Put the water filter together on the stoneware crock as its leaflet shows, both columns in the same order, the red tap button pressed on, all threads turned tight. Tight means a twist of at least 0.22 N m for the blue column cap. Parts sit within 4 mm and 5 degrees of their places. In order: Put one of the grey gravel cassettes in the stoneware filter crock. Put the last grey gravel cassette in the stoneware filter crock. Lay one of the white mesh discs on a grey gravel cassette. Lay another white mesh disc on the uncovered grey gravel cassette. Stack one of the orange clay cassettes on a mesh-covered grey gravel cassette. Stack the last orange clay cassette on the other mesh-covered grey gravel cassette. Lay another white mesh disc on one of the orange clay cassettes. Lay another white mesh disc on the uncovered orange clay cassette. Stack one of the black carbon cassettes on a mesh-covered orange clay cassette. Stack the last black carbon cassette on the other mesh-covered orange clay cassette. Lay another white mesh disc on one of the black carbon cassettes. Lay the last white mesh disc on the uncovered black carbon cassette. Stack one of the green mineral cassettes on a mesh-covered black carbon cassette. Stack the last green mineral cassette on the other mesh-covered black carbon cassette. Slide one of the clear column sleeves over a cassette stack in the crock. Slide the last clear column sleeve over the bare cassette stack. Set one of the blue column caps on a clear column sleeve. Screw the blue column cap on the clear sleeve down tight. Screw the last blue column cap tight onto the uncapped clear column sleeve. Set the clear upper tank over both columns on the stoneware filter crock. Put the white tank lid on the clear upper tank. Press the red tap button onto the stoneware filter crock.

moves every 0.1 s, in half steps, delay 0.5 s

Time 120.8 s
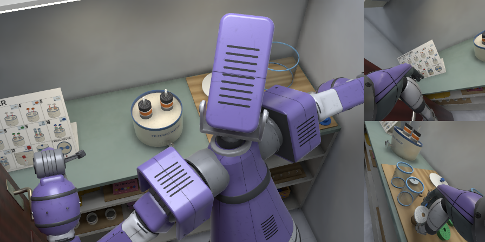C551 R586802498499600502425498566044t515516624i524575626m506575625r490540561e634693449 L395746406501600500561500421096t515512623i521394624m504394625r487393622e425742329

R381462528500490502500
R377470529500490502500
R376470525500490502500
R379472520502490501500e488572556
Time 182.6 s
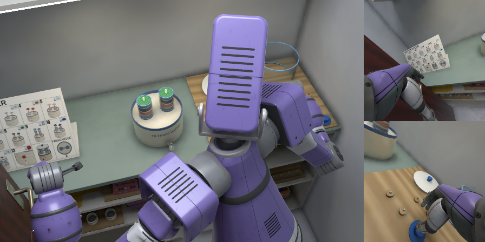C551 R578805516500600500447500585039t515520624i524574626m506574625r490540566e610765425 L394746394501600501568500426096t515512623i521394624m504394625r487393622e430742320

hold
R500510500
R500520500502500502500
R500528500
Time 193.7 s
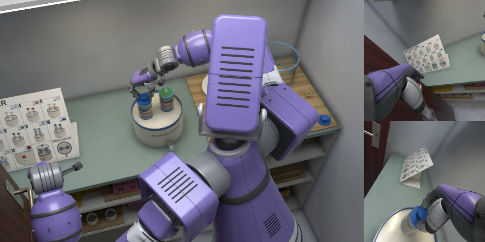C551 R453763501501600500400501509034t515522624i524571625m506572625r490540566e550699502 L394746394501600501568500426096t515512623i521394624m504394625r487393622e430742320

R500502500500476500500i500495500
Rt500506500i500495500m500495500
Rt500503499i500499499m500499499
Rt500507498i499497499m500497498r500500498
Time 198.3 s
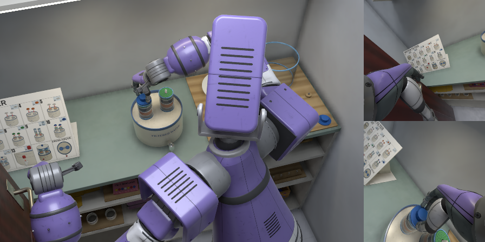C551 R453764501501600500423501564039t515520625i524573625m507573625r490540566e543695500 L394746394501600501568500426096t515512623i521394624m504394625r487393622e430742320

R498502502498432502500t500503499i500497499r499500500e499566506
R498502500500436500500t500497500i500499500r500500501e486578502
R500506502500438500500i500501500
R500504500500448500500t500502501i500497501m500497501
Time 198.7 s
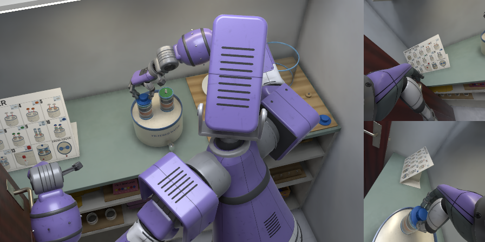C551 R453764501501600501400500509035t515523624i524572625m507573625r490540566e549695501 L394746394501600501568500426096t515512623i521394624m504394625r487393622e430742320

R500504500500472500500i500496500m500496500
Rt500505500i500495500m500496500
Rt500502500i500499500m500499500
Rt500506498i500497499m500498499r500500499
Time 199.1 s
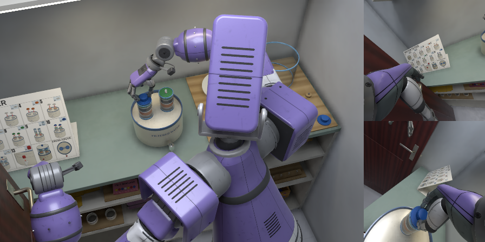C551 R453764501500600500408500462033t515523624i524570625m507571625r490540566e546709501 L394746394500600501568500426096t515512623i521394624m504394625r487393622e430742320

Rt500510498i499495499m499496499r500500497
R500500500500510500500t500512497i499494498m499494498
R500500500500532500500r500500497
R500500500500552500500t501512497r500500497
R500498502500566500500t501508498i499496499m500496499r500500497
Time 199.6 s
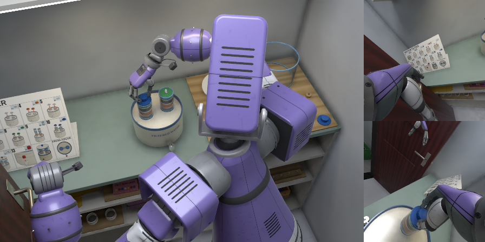C551 R453764501500600500413500451028t516525625i524567626m507569625r490540566e544711501 L394746394501600500568500426096t515512623i521394624m504394625r487393622e430742320

R500498502500572500500t501509498r500500497
R500500502500576500500t501510498i499494499m500495499r500500497
R500500500500578500500t501511497m500494498
R500500502500582500500r500501497
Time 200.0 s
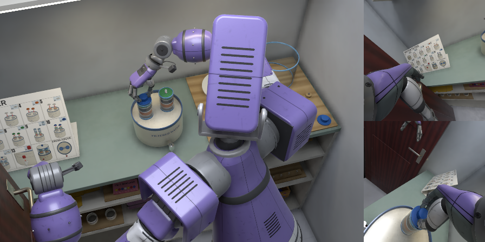C551 R453765501500600500404500470025t515527624i524566625m506568625r490540562e548709502 L394746394501600501568500426096t515512623i521394624m504394625r487393622e430742320

R500500502500590500500
R500500502500602500500
R500500502500610500500t500510498i499493498r500501499
R500500502502614500500e410502474
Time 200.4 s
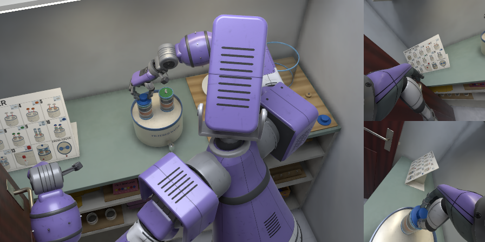C551 R453765501500600500402500517025t515527624i524567625m506568625r490540559e550703502 L394746394501600501568500426096t515512623i521394624m504394625r487393622e430742320

R500500502502612500500
R500500502502612500500
R502500502500610498500e409512454
R502500500500614498500t501513497i499496499m500496499r500501500e410492446
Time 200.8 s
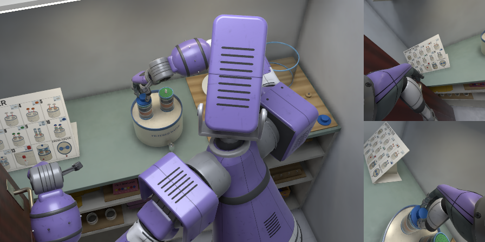C551 R453765501500600499446501584025t516527624i524567625m506568625r490542556e539703500 L394746394501600500568500426096t515512623i521394624m504394625r487393622e430742320

R502500500502602498500e424490448
R502498500502578498500e443492456
R504498499502550500500
R502498500502520500500
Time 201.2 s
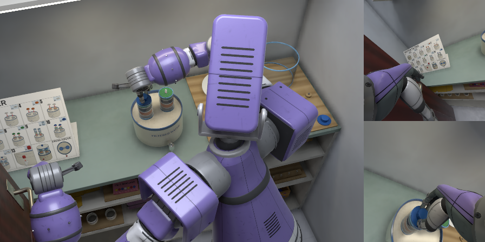C551 R452765501499600499526501597025t515526625i524565625m506567625r490542556e519705492 L394746394501600500568500426096t515512623i521394624m504394625r487393622e430742320

R502500500500506500500
hold
R502500500500498500500
Rt500506499i499497500m500498499
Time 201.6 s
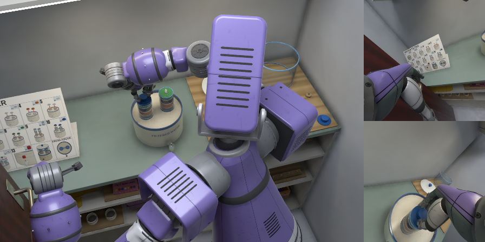C551 R452765501500600500576500565026t515526624i524566625m506567625r490543556e507704483 L394746394501600500568500426096t515512623i521394624m504394625r487393622e430742320

Rt500501500i500501500m500500501
Rt500499500m500501500
Rt500499500i500502500m500502500
Rt500498500i500502500m500502500
Rt500498500i500503500m500503500
Rt500498500
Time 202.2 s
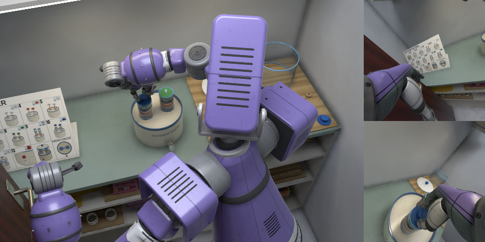C551 R452765501500600500578500563027t516526625i524567626m506568625r490543556e506704482 L394746394501600500568500426096t515512623i521394624m504394625r487393622e430742320

Ri500501500
Rr500498504
Rt499500500r500497506
R500498500500486500500t499498500i500503500m500503500r500497507
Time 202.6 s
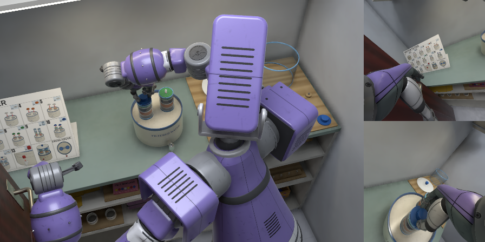C551 R453765501500600500577500563032t516523625i524569625m506570626r490543556e506704482 L394746394501600500568500426096t515512623i521394624m504394625r487393622e430742320

R500496502500464500500r500499506
R500494502500436500500e541470531
R500496502500408500500
R502496500498392500500r500500501
R502498500498388500500e585476546
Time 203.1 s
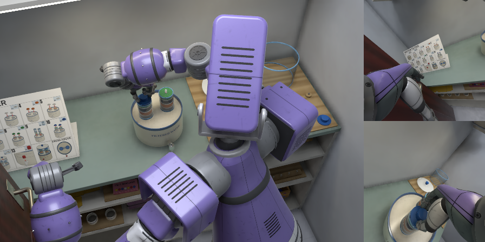C551 R453765501500600500576500565034t515522625i524571625m506571626r490540561e507704483 L394746394501600500568500426096t515512623i521394624m504394625r487393622e430742320

R500498500500386500500
R500500498498388500500e594490537
R500500500498390500500
R502500500498388502500e588504524
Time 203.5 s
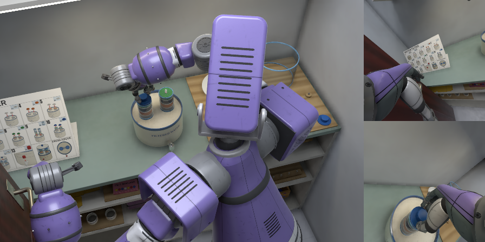C551 R452764501500600501532499595039t515520625i524573625m506574626r490540565e519698491 L394746394501600501568500426096t515512623i521394624m504394625r487393622e430742320

R500500502498398502500t500504500i500499500m500498500e569500514
R500498502498412502500t501508499i499497500m500496499r500501499e543492506
R498500502498426502500t500503500i500499500m500499500r500500501
R497498505498430502500t500499500i500499500m500499500r500500501
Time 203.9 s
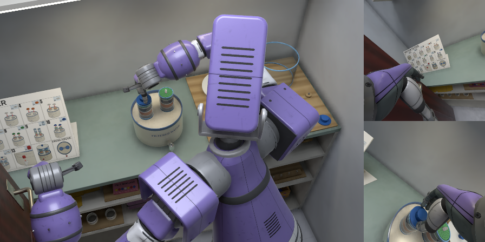C551 R453764501501600500450501586039t515520625i524574625m506574626r490540566e538696499 L394746394501600501568500426096t515512623i521394624m504394625r487393622e430742320

R499502504498432500500r500500501
R498500502500432500500e499556504
R498502500500432500500e490576501
R500506502500436500500
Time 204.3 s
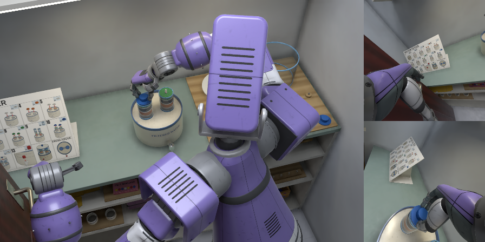C551 R453764501501600501405500531032t515525624i523572625m506572625r490540565e548695501 L394746394501600501568500426096t515512623i521394624m504394625r487393622e430742320

R500506500498444500500t500504500i500496500m500497500
R500502500500468502500t500506500i500495500m500495500
Rt500506500i500495500m500495500
R500500500500498500500t500502500i500499500m500499500
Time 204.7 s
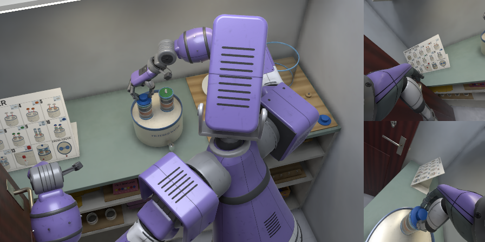C551 R453764501500600500402500481034t515523625i524572625m506571625r490540566e548706502 L394746394501600501568500426096t515512623i521394624m504394625r487393622e430742320

R500500500t500506498i500498499m500498499r500500499
Rt501510497i499496499m500496498r500500497
R500500500500506500500t501512497i499495499m500495498
R500500500500528500500r500500497
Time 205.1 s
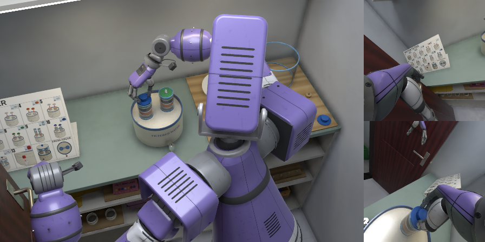C551 R453765501499600500413500451028t515525625i524568625m506568625r490540566e544711501 L394746394501600500568500426096t515512623i521394624m504394625r487393622e430742320

R500500500502550500500t501512497i499495499m500495498r500500497
R500500500502564500500
R500500500500572500500r500500497
R500500500498574500500m499494498r500500497
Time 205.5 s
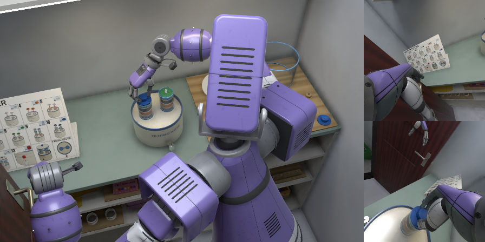C551 R453765501500600500413500451026t515526624i524567625m506568625r490540564e544711501 L394746394501600500568500426096t515512623i521394624m504394625r487393622e430742320

R500500500500578500500
R500500502500580500500r500501497
R500500502500588500500
R500500502500598500500
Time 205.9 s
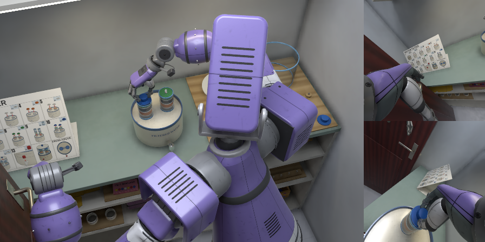C551 R453765501500600501401500487025t515527624i523567625m507568625r490540561e550706502 L394746394501600501568500426096t515512623i521394624m504394625r487393622e430742320

R498500502500608500500i499494498r500501499
R498500502502612500500
R500500502502614500500e405506469
R500500502502612500500
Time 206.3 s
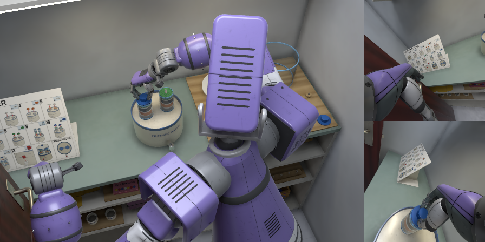C551 R453765501500600500410500544025t515527624i524568625m506568625r490541557e547703502 L394746394501600500568500426096t515512623i521394624m504394625r487393622e430742320

R500500502502612498500e407508455
R502500502500612498500e410492448
R502498502500606498500m500496499r500501500e420488447
R502498500502584500500e439490454
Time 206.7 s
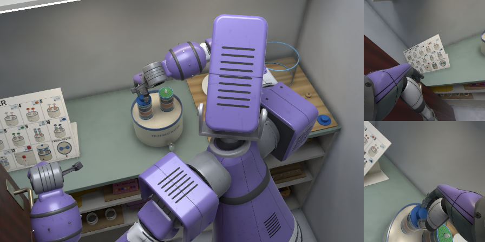C551 R452765501500600500470500595025t515527624i524567625m506567625r490542556e530704497 L394746394501600500568500426096t515512623i521394624m504394625r487393622e430742320

R502498500502556500500t501507499i500497500m500498500
R502498500500526500500t500501500i500499500m500499500r500499500
Rt500499500i500501500m500500499
Rt500499500i500502500m500501500
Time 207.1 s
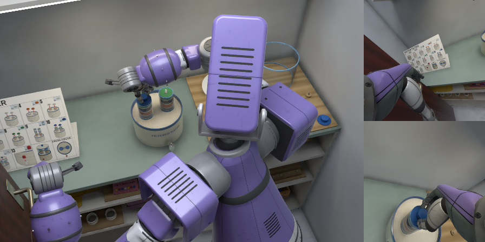C551 R452765501500600499551501586025t515526624i523566625m506566625r490542556e511704487 L394746394501600500568500426096t515512623i521394624m504394625r487393622e430742320

Rt500499500i500503500m500503500
Rt500499500m500503500
R500500500500500500500i500501500
hold
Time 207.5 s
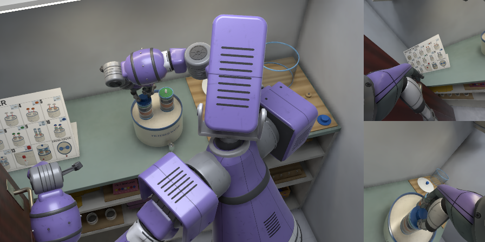C551 R453765501500600500577500563027t515525625i524567625m506567625r490543556e506704482 L394746394501600500568500426096t515512623i521394624m504394625r487393622e430742320

R500500500500492500500t500497500i500502500m500503500r500500501
R500498500500468500500i500503500r500499505
R500496502500442500500i500503500m500503501r500498506
R500496502500414500500i500502500r500498506e556470540
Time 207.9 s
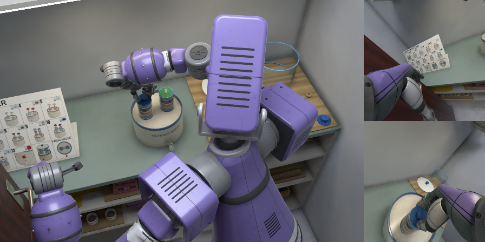C551 R453765501500600500577500564032t515523625i524570625m506570625r490542556e507704483 L394746394501600500568500426096t515512623i521394624m504394625r487393622e430742320

R500496500500396500500r500499505
R502498498500388500500i500501500e583472547
R500500500498388500500r500501502
R500500500498388500500e594488537
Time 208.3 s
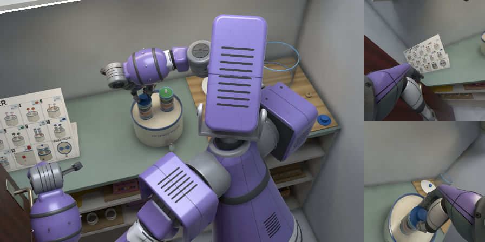C551 R453764501500600500561500580037t515521625i524572625m506573625r490541560e511703486 L394746394501600501568500426096t515512623i521394624m504394625r487393622e430742320

R500500500498390500500r500500501
R500498500498390500500e586500524
R502502502498392500500t500502500m500499500
R500498502498408502500t501506499i500498500m500497499r500500499e552496509
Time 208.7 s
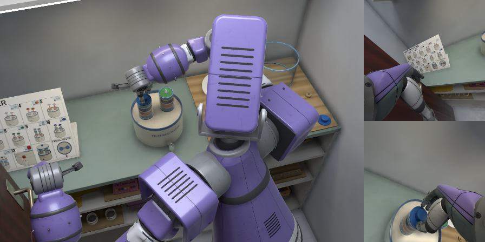C551 R453764501500600500483500599038t515520625i524574625m506574626r490540565e528697496 L394746394501600501568500426096t515512623i521394624m504394625r487393622e430742320

R498498502498424502500t500501500i500501500m500499500r500501500
R496498503498428502500t500505499i500498500m500497499
R498502502498432502500t500499500m501500500r500500501
R499500504498430502500t500499500e499548504
